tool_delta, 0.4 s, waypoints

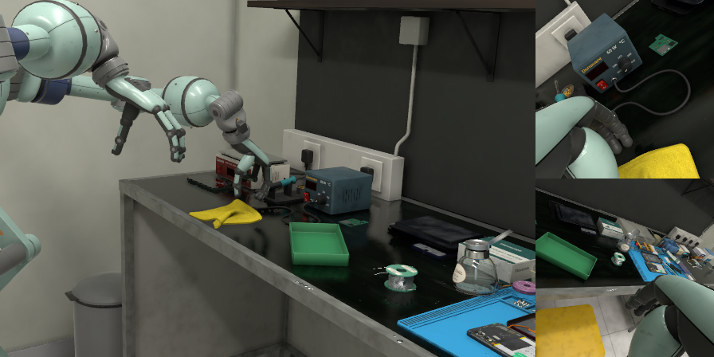R -206 233 1145, 0 100 0, 98 0 -20, 96, tips 15 -12 123, 21 106 124, 4 106 125, -13 107 122. L -30 404 1520, -18 98 -11, -82 -21 -54, 45, tips 15 -17 124, 24 -77 125, 6 -77 125, -10 -40 66. Camera 460, 1 23 97, 100 -4 0

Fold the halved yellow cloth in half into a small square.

R501500500500500500500 L506551496518501500501t500500500i500500500m500500500r500500500
